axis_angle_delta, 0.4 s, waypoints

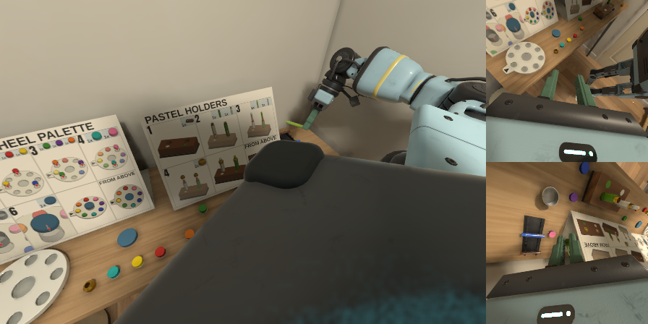R 261 -644 161, 19 40 -90, -9 92 38, 10. L 412 296 249, 7 -77 -63, -99 -10 2, 34. Base. Head -54 46. Camera 120 -66 547, 41 -57 -72, -81 -58 0

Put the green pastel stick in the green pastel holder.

right position: -0.2 4.8 2.6; rotation: 0.44 0.32 -0.84 25.8; gripper: 0.0
left position: 0.0 0.0 0.0
base: 0.0 0.0 0.0
